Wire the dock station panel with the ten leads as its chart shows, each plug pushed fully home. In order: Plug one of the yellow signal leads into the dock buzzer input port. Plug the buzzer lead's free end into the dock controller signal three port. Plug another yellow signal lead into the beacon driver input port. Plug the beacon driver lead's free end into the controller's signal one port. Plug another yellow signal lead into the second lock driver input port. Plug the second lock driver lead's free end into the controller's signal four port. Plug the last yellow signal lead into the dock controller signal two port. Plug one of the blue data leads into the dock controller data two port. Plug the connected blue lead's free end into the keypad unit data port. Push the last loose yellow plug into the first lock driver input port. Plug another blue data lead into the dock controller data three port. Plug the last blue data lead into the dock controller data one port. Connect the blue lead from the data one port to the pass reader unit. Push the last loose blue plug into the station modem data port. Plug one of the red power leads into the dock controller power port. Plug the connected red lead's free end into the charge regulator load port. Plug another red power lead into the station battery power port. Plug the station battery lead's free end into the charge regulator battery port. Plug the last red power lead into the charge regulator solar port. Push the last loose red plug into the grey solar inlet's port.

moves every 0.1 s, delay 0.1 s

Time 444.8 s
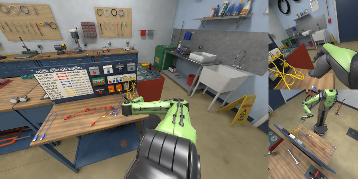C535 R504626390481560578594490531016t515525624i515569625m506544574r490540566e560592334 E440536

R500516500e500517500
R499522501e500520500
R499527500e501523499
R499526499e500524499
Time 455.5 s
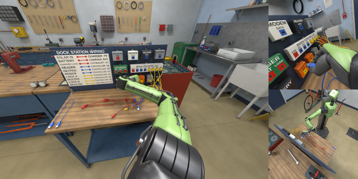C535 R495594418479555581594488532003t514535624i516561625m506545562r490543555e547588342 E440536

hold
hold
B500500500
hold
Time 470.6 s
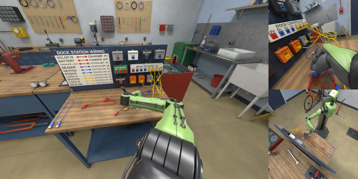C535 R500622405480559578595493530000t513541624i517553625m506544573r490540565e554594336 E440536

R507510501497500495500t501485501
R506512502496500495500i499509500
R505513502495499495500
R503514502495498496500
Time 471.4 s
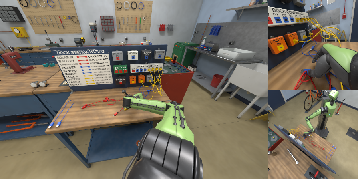C535 R504633406484569571593486535016t515525625i515569625m506544574r490540566e555597334 E440536

R499509501499499501500
R496506503498499502500
R494503504
R495502506
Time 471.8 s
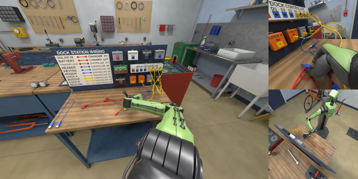C535 R503636407481570569593490536015t516527624i515569625m506544574r490540566e554600333 E440536

R496502507499500501500t499497500
R497502506t498497500
R499501504t498496500
R500501503t497495500
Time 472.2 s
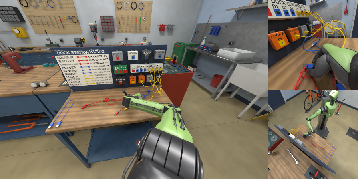C535 R501636409480571568593491536014t517527624i515569625m506544574r490540566e552602333 E440536

R500501502500500500500t497495501
hold
Rt497495501
hold
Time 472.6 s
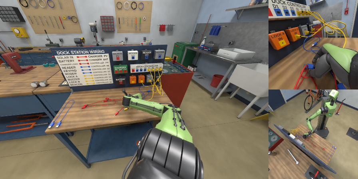C535 R501636410480570568593492536015t516527624i515569625m506544574r490540566e552602333 E440536

Rt496494501
Rt498501501i500496501
Rt499502500i500496500
Rt499503500i500495500
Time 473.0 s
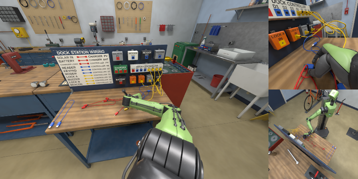C535 R501636410479570568593492537013t516528624i515567626m506544574r490540566e552602333 E440536

Rt499504500i501494500
Ri500495500
Rt498503500i500494500
Rt498504500i500494500
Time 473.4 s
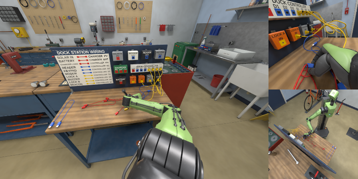C535 R501636410479570568593492537007t517531624i516561626m506544574r490540566e552602333 E440536

Rt498503499i500496499
Rt500515495i503485494m500500498r500500498
Rt501526491i505475489m500500497r500500497
Rt502530488i506471486
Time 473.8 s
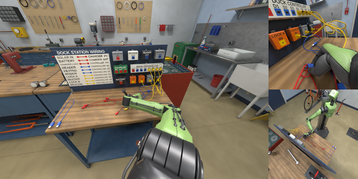C535 R501636410479570568593492537004t517532624i516558625m506544573r490540565e552602333 E440536

Rm500500497r500500497
Rt501529488m500500497r500500497
Rm500500497
Rm500500497r500500497
R501498500
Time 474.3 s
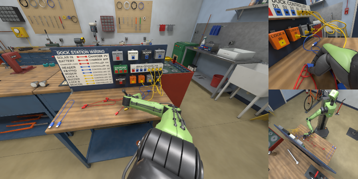C535 R501636410480571568593492536003t517533624i516557625m506544569r490540561e552602333 E440536

R502492501501501499500m500500497r500501497
R502485502503502499500t500523491i504477490m500500497
R502477502504502498500t500515496i503485495r500501498
R501472501505502498500t500514496i502486495m500500497
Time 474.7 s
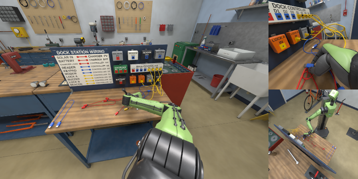C535 R502632410482569570593489534003t516533624i517558626m506545565r490541558e552600334 E440536

R498472500505503500500r499501499
R495472499505502502500
R491473497505501504500
R489474497505500505500r500501499
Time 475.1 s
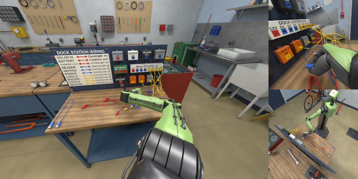C535 R501620410483563576594488531004t516533625i516558626m506545563r490542556e552596337 E440536

R487475498505498504500
R487475499504497503500
R487475500504496503500
R487474500504496503500
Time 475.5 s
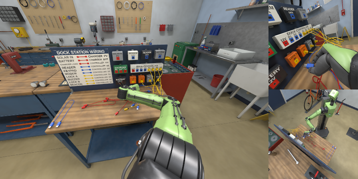C535 R495608410478557579594492533004t516533625i516558626m506545563r490543555e550593339 E440536

R487474499504496502500
R487475499504495502500
R488475499505495502500
R490476499504496502500
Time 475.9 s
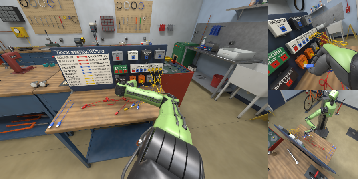C535 R489597410470551581592493539004t516533625i516558626m506545563r490543555e549590341 E440536

R492482499503497501500
R495489499502498501500
R498494500
R499498500501499500500
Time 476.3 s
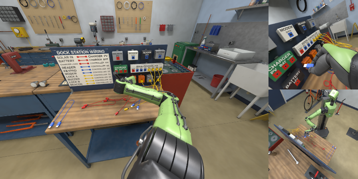C535 R486590409466547581591493542004t516533625i516558626m506545563r490543555e548588342 E440536

hold
hold
hold
hold
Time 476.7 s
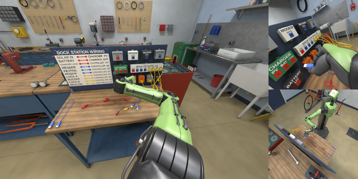C535 R486590409466547581590492543004t516533625i516558626m506545563r490543555e548587342 E440536

R500499500
R499494501t501520493i504480492
R497488502t501522492i504478491
R495482503500499500500i503477490
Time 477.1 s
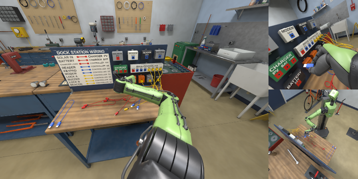C535 R485588410466547581590492543004t516533624i518558626m506545563r490543555e548587342 E440536

R494477504501498500500t502522492
R494475504t504522492
R495474503501498500500
R495474503
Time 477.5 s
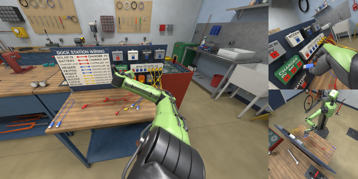C535 R483578411464546581589492545003t515533624i519558626m506545563r490543555e543587344 E440536

R496474503500498500500
R496474503500498500500
R496474502501498501500
R497474502501498501500t505522492
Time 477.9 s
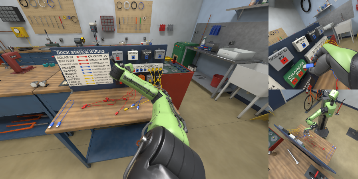C535 R481567413461546580588492547003t515533624i519558626m506545563r490543555e538587346 E440536

R497473502500497500500t506522492
R497474501500497500500
R497474501500497500500
R497473501501496500500
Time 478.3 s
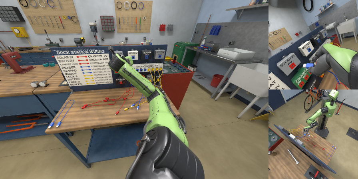C535 R479555413458546578586493551003t518533624i519558626m506545563r490543555e532585348 E440536

R497473500501496500500
R497474499500496500500
R498474499500496500500
R498473499501496500500
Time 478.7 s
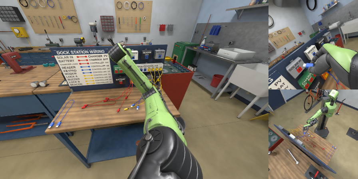C535 R478543414453546575582493556003t518533624i519558626m506545563r490543555e525582350 E440536

R498474499501496500500
R498480499501496500500
R498486499
R499493499501499500500
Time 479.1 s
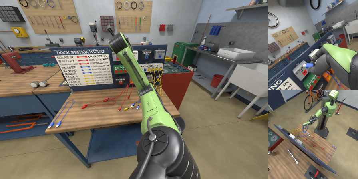C535 R477534413448546572579492561003t518533624i519558626m506545563r490543555e519578351 E440536

hold
hold
hold
hold
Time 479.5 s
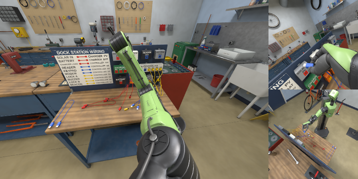C535 R477532413448545572578492562003t518533624i519558626m506545563r490543555e518577351 E440536

hold
hold
hold
hold
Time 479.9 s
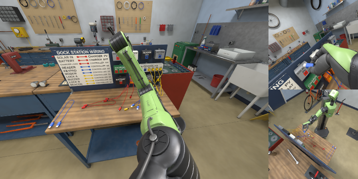C535 R477532413448545572578492562003t518533624i519558626m506545563r490543555e518577351 E440536

hold
hold
hold
hold
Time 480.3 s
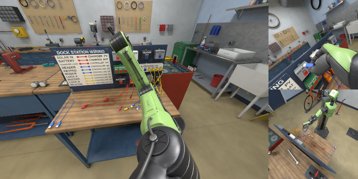C535 R477532413448545572578492562003t518533624i519558626m506545563r490543555e518577351 E440536

hold
R500499499
hold
Rt504522492
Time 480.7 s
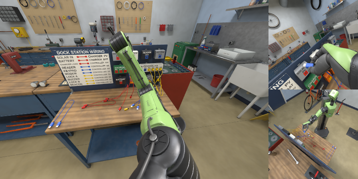C535 R477532413448545572578492562003t518533624i519558626m506545563r490543555e518577351 E440536

hold
hold
hold
hold
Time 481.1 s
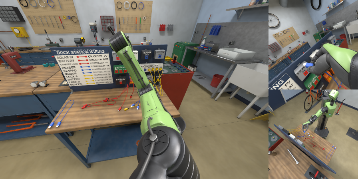C535 R477532413448545572578492562003t520533625i519558626m506545563r490543555e518577351 E440536

hold
hold
hold
hold
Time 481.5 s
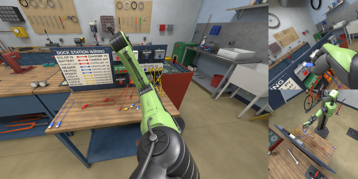C535 R477532413448545572578492562003t521533625i519558626m506545563r490543555e518577351 E440536

hold
hold
Rt500522492
hold
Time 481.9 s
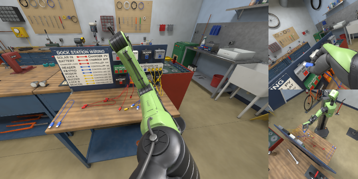C535 R477532413448545572578492562003t521533625i519558626m506545563r490543555e518577351 E440536

hold
hold
hold
hold
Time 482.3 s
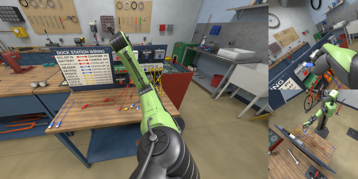C535 R477532413448545572578492562003t520533625i519558626m506545563r490543555e518577351 E440536

hold
hold
hold
hold
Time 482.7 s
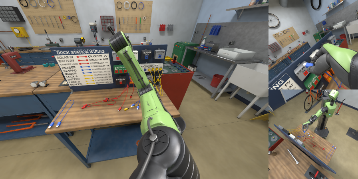C535 R477532413448545572578492562003t520533625i519558626m506545563r490543555e518577351 E440536

hold
hold
hold
hold
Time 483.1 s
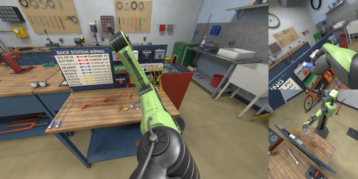C535 R477532413448545572578492562003t520533625i519558626m506545563r490543555e518577351 E440536

hold
hold
hold
hold
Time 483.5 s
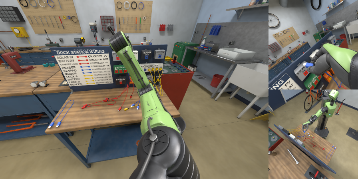C535 R477532413448545572578492562003t520533625i519558626m506545563r490543555e518577351 E440536

hold
Rt500521492i502476489
hold
Ri503477490
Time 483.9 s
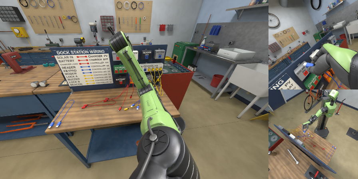C535 R477532413448545572578492562003t520533624i516558626m506545563r490543555e518577351 E440536

hold
hold
Rt498521492
hold
